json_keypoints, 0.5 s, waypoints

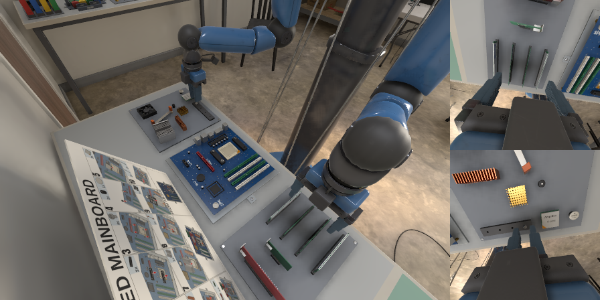R 336 -324 46, 0 0 -100, 0 -100 0, 21. L 399 262 126, 0 0 -100, 0 -100 0, 94. Base. Camera 675 271 556, -40 -47 -78, -78 62 3
{"right": {"points": [335.4, -324.9, 166.5, 335.5, -303.8, 46.6, 335.7, -345.2, 46.4]}, "left": {"points": [399.1, 261.7, 246.2, 399.0, 204.7, 126.2, 399.0, 318.7, 126.2]}, "base": [0.0, 0.0, 0.000]}

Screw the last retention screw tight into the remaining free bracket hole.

{"right": {"points": [335.9, -324.7, 142.9, 336.0, -303.9, 22.9, 336.1, -345.2, 22.9]}, "base": [-0.1, 0.0, 0.000]}
